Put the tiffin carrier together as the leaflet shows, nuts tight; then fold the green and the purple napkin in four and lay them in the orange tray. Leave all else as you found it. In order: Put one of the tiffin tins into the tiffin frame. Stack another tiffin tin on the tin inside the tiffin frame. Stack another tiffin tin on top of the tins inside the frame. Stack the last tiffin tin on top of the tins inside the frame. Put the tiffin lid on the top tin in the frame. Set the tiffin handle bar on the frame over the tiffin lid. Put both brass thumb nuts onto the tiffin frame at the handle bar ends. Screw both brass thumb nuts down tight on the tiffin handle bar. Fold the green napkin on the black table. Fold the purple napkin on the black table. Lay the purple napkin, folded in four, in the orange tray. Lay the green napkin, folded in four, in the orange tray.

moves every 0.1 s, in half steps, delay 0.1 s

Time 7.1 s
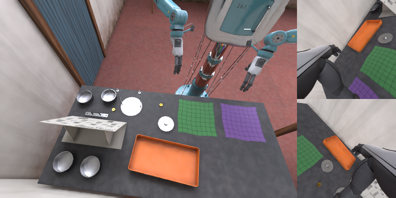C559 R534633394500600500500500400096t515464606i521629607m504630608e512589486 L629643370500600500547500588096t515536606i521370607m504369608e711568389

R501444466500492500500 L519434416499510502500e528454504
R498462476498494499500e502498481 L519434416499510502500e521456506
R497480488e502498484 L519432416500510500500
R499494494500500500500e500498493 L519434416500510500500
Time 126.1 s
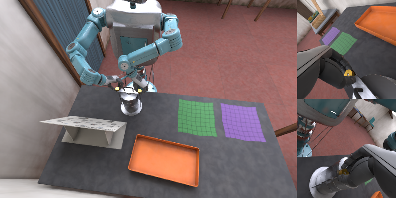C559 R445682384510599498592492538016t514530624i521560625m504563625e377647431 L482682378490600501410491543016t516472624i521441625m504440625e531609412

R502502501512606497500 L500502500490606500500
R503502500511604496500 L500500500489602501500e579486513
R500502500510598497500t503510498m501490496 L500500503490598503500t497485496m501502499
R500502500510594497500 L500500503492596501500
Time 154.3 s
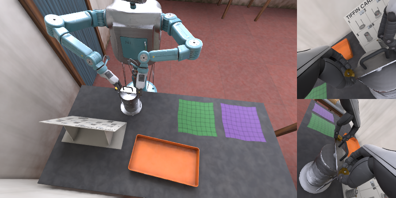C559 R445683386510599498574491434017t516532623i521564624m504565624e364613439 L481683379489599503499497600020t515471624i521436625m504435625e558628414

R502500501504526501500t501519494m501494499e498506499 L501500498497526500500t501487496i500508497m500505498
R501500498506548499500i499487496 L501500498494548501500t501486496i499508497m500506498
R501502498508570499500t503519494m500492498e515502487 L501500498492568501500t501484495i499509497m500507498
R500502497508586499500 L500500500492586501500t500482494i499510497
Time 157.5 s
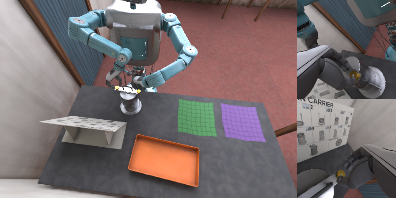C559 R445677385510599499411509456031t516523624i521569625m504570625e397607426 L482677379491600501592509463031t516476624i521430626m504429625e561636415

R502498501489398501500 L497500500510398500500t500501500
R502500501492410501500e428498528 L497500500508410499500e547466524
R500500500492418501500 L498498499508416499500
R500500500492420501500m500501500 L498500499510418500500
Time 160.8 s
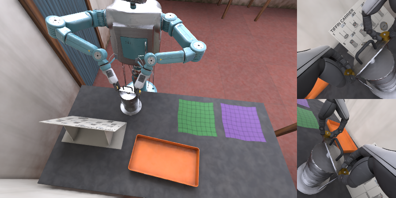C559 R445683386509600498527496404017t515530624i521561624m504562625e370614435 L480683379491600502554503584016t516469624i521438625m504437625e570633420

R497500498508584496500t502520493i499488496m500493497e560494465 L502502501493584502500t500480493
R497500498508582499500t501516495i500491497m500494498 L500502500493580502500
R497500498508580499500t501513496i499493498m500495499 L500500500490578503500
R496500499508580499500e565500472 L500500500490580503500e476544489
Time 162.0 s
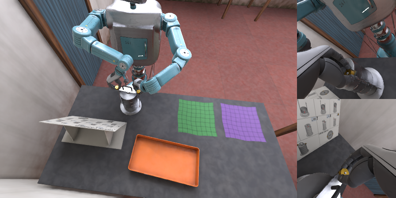C559 R444683386510600499401510512016t515530624i522560624m504562625e407616422 L481683379489599502557508419016t516468624i520439625m504437625e541640410

hold
hold
Rt501511497i499494499m500495499 Lt500488497i500508498m500504499
R502496501t500501500i500499500m500499500 L499498502t500499500i500501500m500501500
R502488501t500499500i500501500m500501500 L499490502t500501500i500499500m500499500
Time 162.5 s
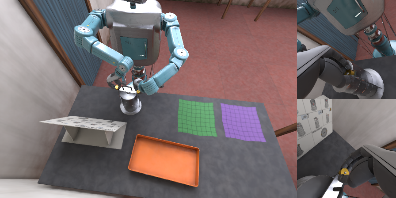C559 R444682386510599498402510515017t515530624i522561625m504563625e407616422 L481683379489599502555508417017t516470624i521439625m503436626e540640410

R503480500498494499500t500499500m500501500e500482503 L499480502500496497500t500501500i500498500m500498500
R501474498496470499500t500498499i500501499m500501499e488470506 L499472502501472496500t500501500i500498500m500497500
R501474498493442500500t500497500i500502500m500502499 L499472502504442495500t500501500i500497500m500497500
R500482500492416501500t500494500i500506501m500506500 L502482501508416496500t500506500i500493500m500494500e589498518
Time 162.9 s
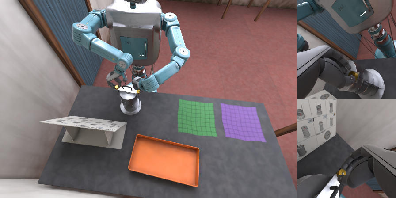C559 R444678386511599498401511494021t515528624i522563624m504565625e404611423 L481678380491600501571507430022t516471624i521436625m503433626e546638411

R503494500490398503500i500507501 L500496500510400497500t499506500e600498527
R503500500489392501500m500504501 L500500500511392499500i500495500
R502498501489394501500i499503500e426482527 L499500502511392499500m501499500
R500498503490402503500i499502500 L497500500510400500500
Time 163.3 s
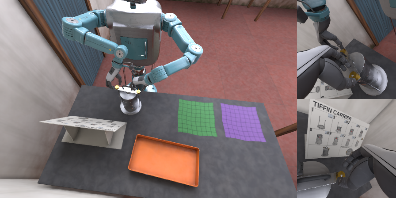C559 R445677386511599498433506426032t515523624i522570625m504571626e390607428 L481677380492600503600508499033t515477624i521429625m504429626e566636417

R502500501490410503500t500499501 L498498499510410500500
R500502500492416501500e430506532 L498500499510416500500e523464513
R500502500492418501500 L498500499508416499500e509480505
R499500502492416501500 L500500500508416499500e497514498
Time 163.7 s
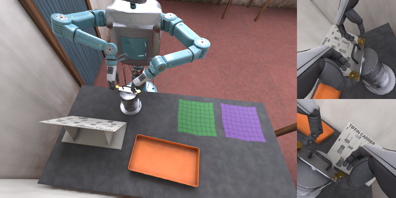C559 R445677386510599498491499400034t515522625i521571625m504571626e375607434 L480677380491600503580505559033t515477624i521429625m504428626e571631420

R500504503492410501500 L500506497508408499500
R502510501492402501500e457498533 L498510496511400499500
R499514502492410501500 L498512496508408499500
R498512499492426501500 L502514497507424498500
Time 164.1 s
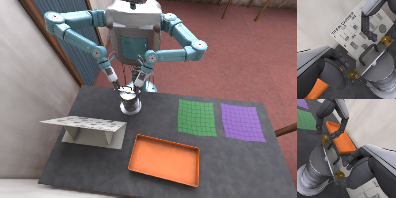C559 R445678387509600499550494413034t515522625i521571625m504571626e367609439 L480678379489599504533500595033t515477624i521429625m504428626e567633418

R500512497494448501500 L501514498504446498500
R500506497497474500500 L501506498503474500500
R500502500 L500502500
L500500500500498500500
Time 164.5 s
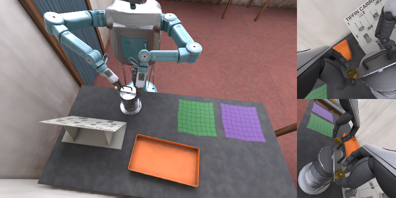C559 R445680386510600498574492433034t515522625i521571625m504571626e365610440 L481680379489599503501497600033t515477624i521429625m504428626e559634414

R500500500500500500500
R500502500
R499504502t500506500i500496501m501494500 L498502499t500495500i500504500m500506499
R499510504498500499500i500491501 L497508498498502499500i500510500
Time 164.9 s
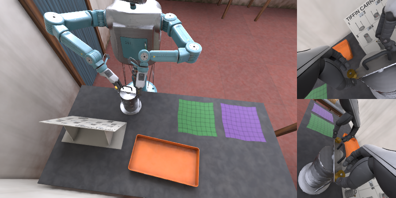C559 R445680386510600498574492433032t515523625i521570625m504570626e365610440 L480680379489599503501497600031t515476624i521430625m504430626e559634414

R496514505t500503499i500493500m500494499 L497512498t500495500m500505500
R499512502t500500499i500494499m500494499 L498512499t500496500i500504500m500504500
R500508500t500507498m500499499 L500508500t500501500i500499500m500504500
Rt501515497i500493498m500497499 Lt500497499i500503499m500500499
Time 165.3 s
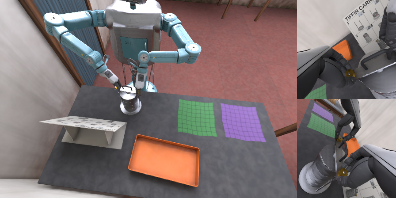C559 R445683387510599497574491433021t515526624i521562625m504562625e364611440 L480682379490599502501498600021t515473625i521436625m504436625e558635414

Rt502523494i500488496m500496498 L500502500t501488497i500509498m500502499
Rt503523493i499487495m500495498 Lt501483495i500512496m500503498
Rt503523493i499485495m500493498 Lt501488497i500508497m500503499
Lt502487496i499509497m500503499
R501502498503510500500 L501500498498510499500t502486496
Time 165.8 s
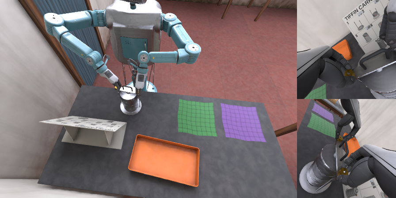C559 R444683387510599498574491433017t515530624i521562625m504562625e364611440 L480683379490599502501498600018t515471624i522438625m504437624e558635414

R501502498506534499500i499485494e501512496 L500500500497534500500t502485496i499510497m500504499
R501502498506554499500t503521493i499485495 L500500500494554501500
R501502498507576498500e515512484 L502500501493574502500t501486496
R500502497507592498500t503519494i499487496m501495498 L502502501490590503500
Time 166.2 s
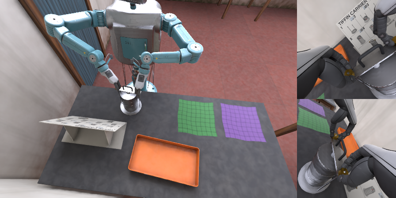C559 R444683387510599499552494415017t515530624i521562625m504562625e365613439 L480683379491600502530500595017t516469624i521438625m504437625e566636417

R500502497507594498500i499487495e548500464 L502502501490594503500t500484495i499512496m500505498e541490522
R500502497508588499500 L502502501493588502500t501482494i499514495m501506497
R498502496508584499500t503518494i499488496 L500500500493582502500t501480493i499516494m501507497
R498502496508582499500e565498464 L500500500490580503500
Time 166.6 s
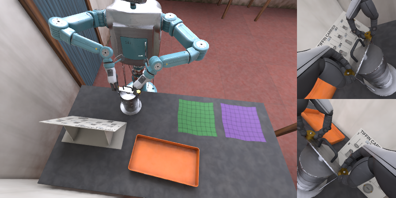C559 R445683387510599498488499401018t514529624i521562625m504561624e376613431 L480683379491600503582506557016t516469624i521438625m504437625e571635420

R498502499508582499500t503521493i499488496 L502500501489582504500
R498502499510586497500t504522493e570500471 L502500501490588503500e467518484
R498502499510594497500 L500502500490596503500
R498502499511602499500 L500502500489604504500
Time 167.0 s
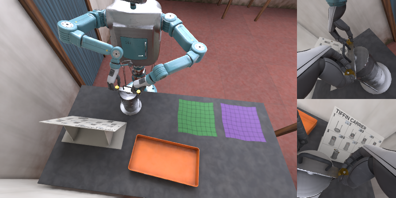C559 R444683386510599497432505427018t515528624i521561625m505561624e391614425 L481683379491600502600509498016t516468623i521438625m504436625e564639417

R498502499512606497500e566520480 L502502501489608504500
R497502500511602496500 L500502500489604501500t500482494m500508497
R499502502510588497500e550508491 L500502503489592501500e404484477
R500502503507566498500e537492498 L500500503492568501500
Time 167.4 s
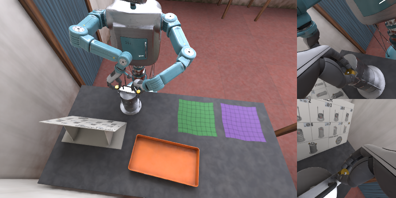C559 R444683386510599498401510494016t515530624i521559625m504562624e404617422 L481683379489599502571510430016t517468623i521438625m504436625e544639410

R502502501503534500500t504518494i499491497 L503500502496536499500
Ri499492497m500492497
hold
hold
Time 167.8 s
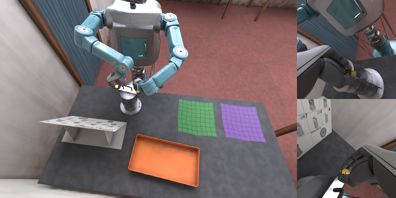C559 R444683386509600498402509516015t516532624i521559624m504564624e407616422 L481683379489599503553508416016t516469624i521439625m504437625e539638410

R500500500t501510497i500496498m501495498 Lt500488497i499508498m501505498
R501498498t500502500i500499500m500499500 L500498500t500498500i500501500m500501500
R501490498t500499500i500501500m500501500e500488503 L500490500t500501500i500499500m500499500
R501480498498494499500t500499500i500501500m500501500e501470506 L500480500500496500500t500501500i500499500m500498500
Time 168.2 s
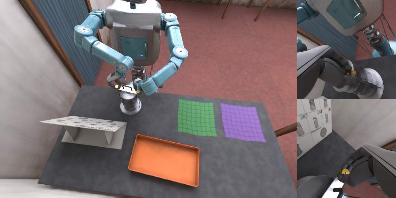C559 R444683386509600498402510516017t516531624i522560625m504565625e407616422 L481682379490599502553508416018t516470624i521439625m504436625e539638410

R500472500497470498500t500498500i500501500m500502500e490456513 L500472500501472498500t500501499i500498499m500498499
R500472500494444498500t500497500i500502500m500502500e473456515 L500474503505442496500t500502500i500497500m500497500
R501482498492418501500t500493500i500509500m500506500e455468516 L500484503508416496500t500506500i500492500m500494500
R501494498490400503500t499494500i500509500m500504500e439482516 L500494500510400497500
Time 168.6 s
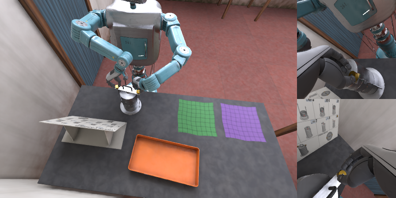C559 R444677386511599498401511487021t516528624i522562625m504567625e402607425 L481677379491600502575508435022t516472624i521436625m504433625e551637412

R503500500489392501500t499495500 L498498499511394499500t500504500i500495500
R502500501489394501500i500503500 L497502500511392499500
R502498501490402503500i500502500m500501500e428492528 L497500500510400500500e564462529
R502500501490412503500 L498500499510410500500
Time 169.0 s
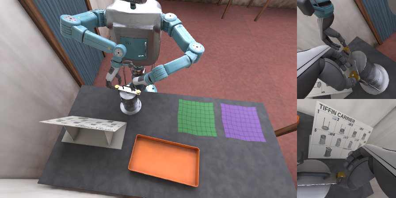C559 R444677386511599498439505421033t515523624i522570625m504571625e386605429 L481677379492600502599508507032t516477624i521429625m504429625e568633418

R502500501492418501500 L498498499510416500500t500501500
R500502500492420501500e436508531 L498500499508418499500
R499502502492420501500 L500500500508420499500e500496500
R499504502493412502500 L498504499508412499500e483530489
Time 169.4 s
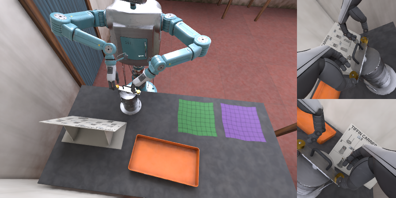C559 R445677386510599498497499400034t515522624i522571625m504571625e373607436 L480677379491600503577505563033t515477624i521429625m504429625e571627420

R500510503493400502500 L500512497511398499500
R500514500492406501500 L499512494508404499500
R498518499492422501500 L498516496507420498500
R501512498493448500500e495502504 L501514498504444498500
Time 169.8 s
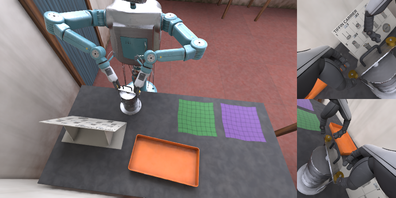C559 R445679387509600500554495416034t515522624i522571625m504571625e366609440 L480679379489599503528500596033t515477624i521429625m504429625e565630417

R501506498496476499500 L501506498503474500500
L501502498501494498500
R500500500 L500500500
hold
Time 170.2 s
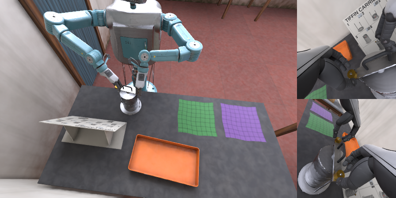C559 R445681387510600498572492432034t515522624i522571625m504571625e365610440 L480680378489599503503497600033t515477624i521429625m504429625e559631414

R499502502t500505500i500497500m500495500 L499504502t500496500i500504500m500505500
R498508509498500499500t500511500i500491500m500490500 L497510500t500490500i500510500m500510500
R499512512t500501500i500490500 L497512500t500498500i500501500m500501500
R501512506t501503499i499501500m501502500 L498510499t500490498i500505499m500502499
